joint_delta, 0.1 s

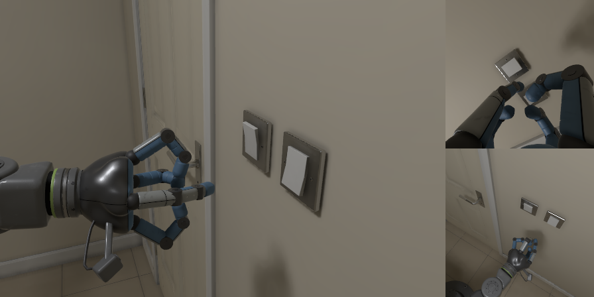R joints 107 54 85 91 -144 -9 -10, 562 -452 1176, 98 -16 -8, 15 97 -18, 7, tips 0 0 147, 23 0 108, 0 23 109, -23 0 109. Camera 426 -835 1388, 37 86 -36, 92 -39 1

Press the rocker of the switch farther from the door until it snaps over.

R435487448443517487507501t500500500i500500500m500500500r500500500
